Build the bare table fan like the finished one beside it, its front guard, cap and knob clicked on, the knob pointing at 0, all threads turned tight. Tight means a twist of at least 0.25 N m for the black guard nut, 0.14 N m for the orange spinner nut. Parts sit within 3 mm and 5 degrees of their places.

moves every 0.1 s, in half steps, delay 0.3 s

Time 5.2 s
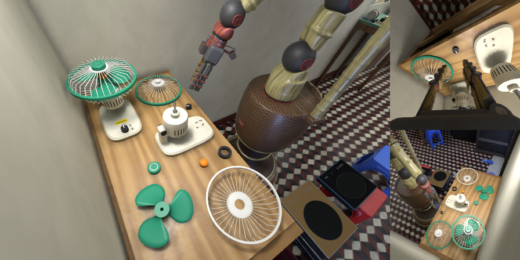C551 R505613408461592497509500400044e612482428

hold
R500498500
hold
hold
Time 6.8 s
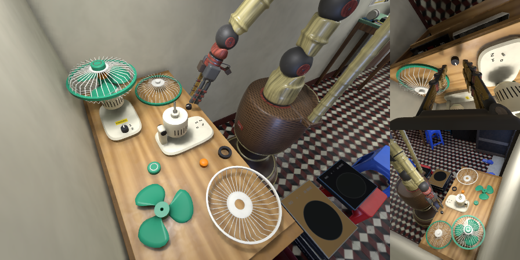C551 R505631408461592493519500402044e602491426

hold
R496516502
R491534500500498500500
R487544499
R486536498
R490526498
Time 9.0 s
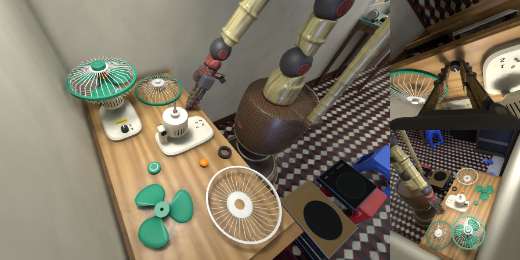C551 R501642407461592492520500402027e590494424

hold
R501472502
R502444499500502500500
R508424483499504498500
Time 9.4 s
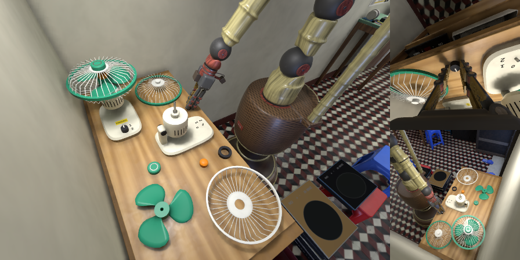C551 R501642407461592492520500402027e590494424

R516426462497506499500
R521444434
R526464412
R527480400500498500500
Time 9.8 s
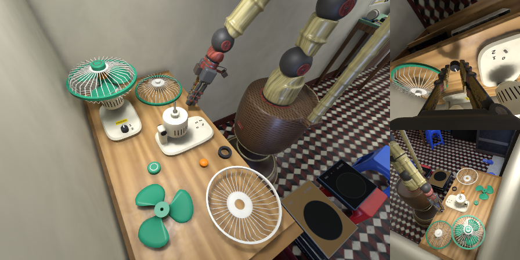C551 R502631405462592492518499402027e597492425

R529486399500496500500
R527490413500494500500
R522494431500492500500
R516500462
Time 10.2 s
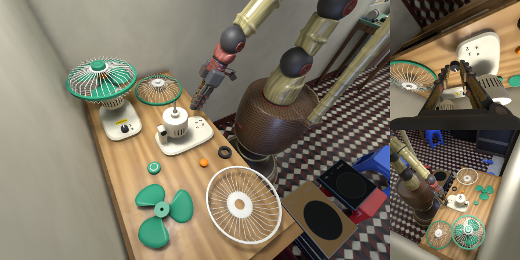C551 R507625387461592493517500401027e604490424

R507504486
R503506501
R501506502
R501502502
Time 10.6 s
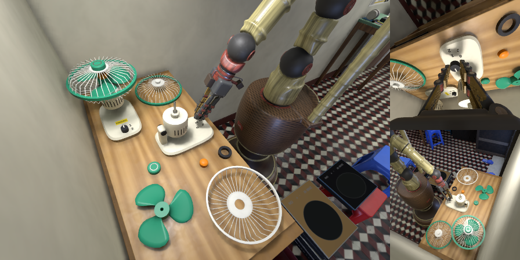C551 R511624375461592492521500402027e604491422

R501500502
hold
hold
hold
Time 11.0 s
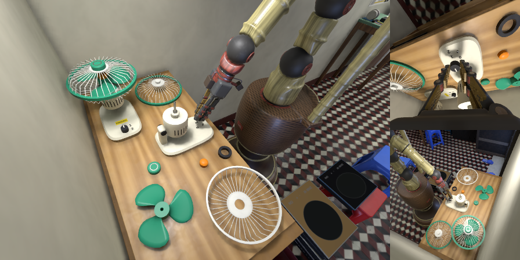C551 R510626375462592492521500402027e603491421

hold
hold
R502496504
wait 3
R523504496501502497500
R541512493
R540524495
R520532500
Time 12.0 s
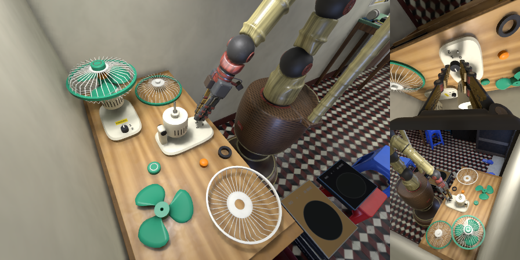C551 R511626375462592492521500402027e603491421

R505532502
R501524502
R501510502
hold
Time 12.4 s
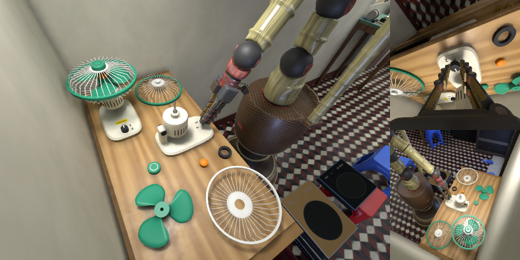C551 R517630374462592493520500402027e604492420

R501502502
R501496502
hold
R501494502500500500500
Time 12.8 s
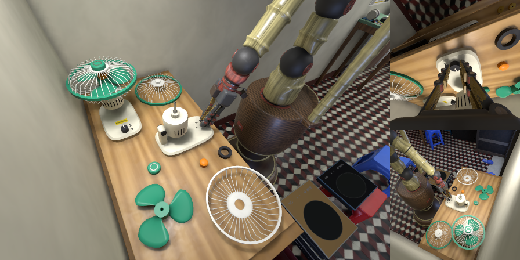C551 R517634374463592493520500402027e602493419

R501498502
R499504503
R499512503
R498516501
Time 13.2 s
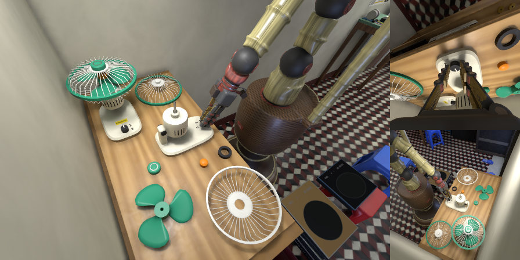C551 R517634374463593493520500402027e602493419

R496520502
R496524502
R496528500
hold
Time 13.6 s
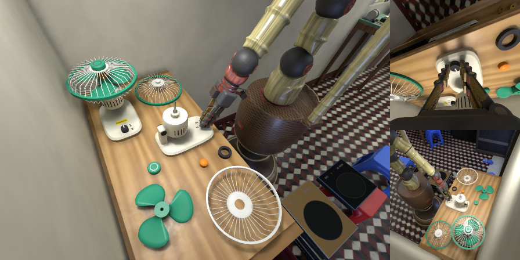C551 R517635374462592493520500402027e601494418

R494530501
hold
hold
R496520502
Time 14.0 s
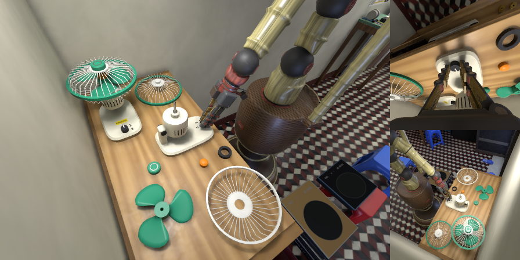C551 R517635374462592492520500402027e600494418

R498510501
R499502503
R501496502
R501494502
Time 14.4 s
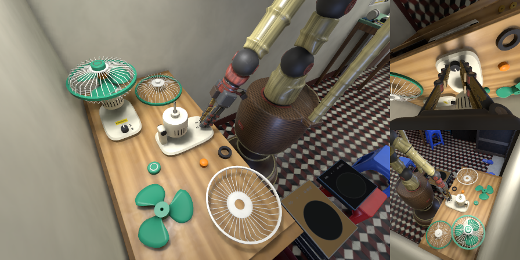C551 R517635374462592492520500402027e600494418

R501492502
hold
hold
hold
